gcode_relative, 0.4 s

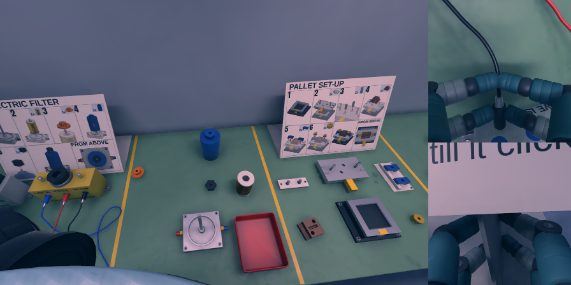R 103 -746 309, 7 -100 -2, -85 -5 -52, 0, tips 19 -9 130, 19 4 131, -19 7 131, -19 -5 131. L 90 742 39, -19 24 -95, -33 90 29, 0, tips 19 4 110, 19 -7 110, -19 -12 107, -19 12 107. Base. Camera 122 21 664, 60 17 -79, 28 -96 0

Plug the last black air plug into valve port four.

T2 G91 G1 X1.4 Y-0.2 Z0.0
